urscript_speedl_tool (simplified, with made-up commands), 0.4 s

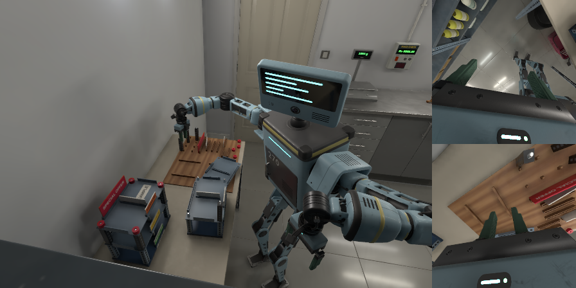R -222 841 1266, 1 100 0, 47 0 88, 32. L 276 714 410, 0 100 0, -37 0 93, 110. Base. Camera 1032, 0 58 82, 100 0 0

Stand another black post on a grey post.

right: speedl(in_tool([0.169, 0.143, 0.050, 0.00, 0.01, 0.09]), a=5)
right: rq_move(180)
left: speedl(in_tool([0.000, 0.000, 0.000, 0.00, 0.00, 0.00]), a=5)
left: rq_move(0)
set_base([0.000, 0.000, 0.000])
